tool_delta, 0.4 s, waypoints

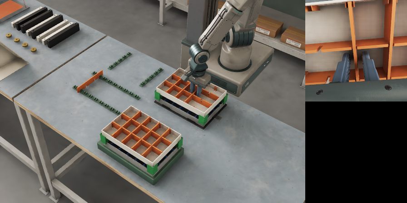R 189 1263 1352, 0 100 0, -78 0 62, 20. Base. Camera 1345, 0 70 72, 100 0 0

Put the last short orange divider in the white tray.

R500502468500500500500 B500500500
